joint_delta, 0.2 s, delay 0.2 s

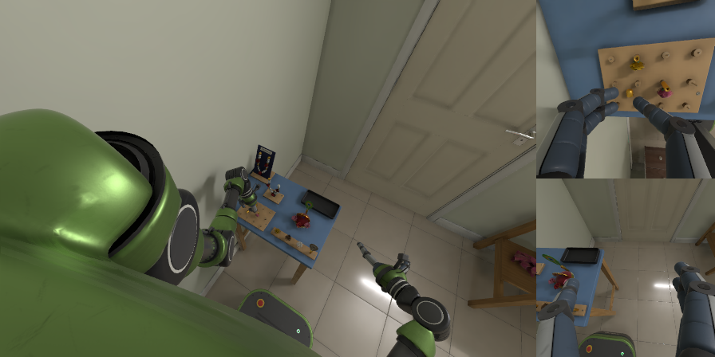R joints 16 -23 120 58 -78 44, 465 -189 275, 76 11 -64, 14 -99 0, 126, tips 0 -75 146, 12 74 147, -12 74 147. L joints 29 8 70 24 -97 50, 443 385 65, 3 15 -99, -17 -97 -15, 19, tips 0 19 145, 12 -18 146, -12 -17 147. Torso joints 810. Base. Head 32 56. Camera 92 39 1024, 47 30 -83, 54 -84 0

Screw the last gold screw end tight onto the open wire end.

R501499501500500499500i500500500m500500500 L515573379489419358501t500499500i500500500m500500500 B500500500 E500500
